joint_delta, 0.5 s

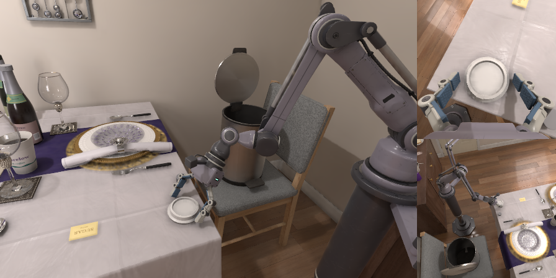R joints -12 52 164 33 66 121, 488 221 12, 29 57 -77, 89 -45 1, 106. Camera 271 641 504, 31 -81 -49, -92 -38 6

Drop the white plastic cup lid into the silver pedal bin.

R499487489500500501485
